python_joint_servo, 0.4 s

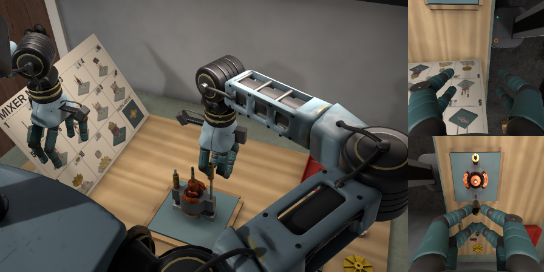R joints 102 43 -98 107 -82 88 -113, 451 -143 197, 0 1 -100, 100 -6 0, 8, tips 18 -11 130, 19 13 131, -19 7 130, -19 -4 130. L joints 103 59 -94 124 -80 92 -119, 391 193 215, 1 0 -100, -100 6 -1, 74, tips 18 45 131, 19 -45 131, -19 -45 131, -19 45 131. Torso joints 754. Base. Camera -116 -324 780, 72 27 -64, 34 -94 -1
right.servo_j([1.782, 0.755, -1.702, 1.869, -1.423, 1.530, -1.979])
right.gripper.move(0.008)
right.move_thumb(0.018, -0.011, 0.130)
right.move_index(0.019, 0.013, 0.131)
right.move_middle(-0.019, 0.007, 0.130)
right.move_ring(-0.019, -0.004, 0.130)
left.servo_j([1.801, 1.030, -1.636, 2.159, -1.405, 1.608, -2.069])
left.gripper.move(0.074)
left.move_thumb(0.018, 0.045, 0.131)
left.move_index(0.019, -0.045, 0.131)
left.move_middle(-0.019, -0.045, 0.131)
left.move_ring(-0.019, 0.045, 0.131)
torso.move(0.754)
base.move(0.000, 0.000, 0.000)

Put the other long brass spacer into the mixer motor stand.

right.servo_j([1.766, 0.783, -1.709, 1.904, -1.456, 1.492, -1.970])
right.gripper.move(0.000)
right.move_thumb(0.018, -0.002, 0.126)
right.move_index(0.019, -0.002, 0.124)
right.move_middle(-0.019, -0.007, 0.123)
right.move_ring(-0.019, 0.010, 0.122)
left.gripper.move(0.075)
left.move_thumb(0.018, 0.046, 0.131)
